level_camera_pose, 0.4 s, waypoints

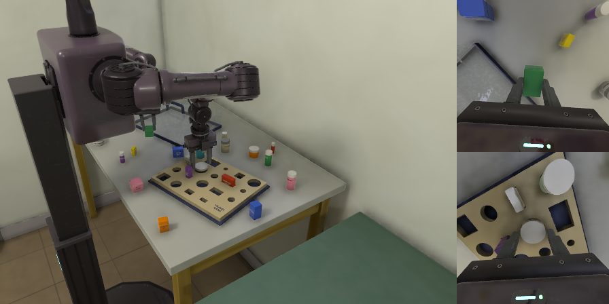R -91 716 1120, 0 100 0, 87 0 49, 56. L -333 688 1355, 0 100 0, -99 0 -17, 34. Base. Camera 771, 1 51 86, 100 -2 0
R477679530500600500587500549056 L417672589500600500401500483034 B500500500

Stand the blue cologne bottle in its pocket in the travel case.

R484667521500600500587500549044 L438667575500600500407500464030
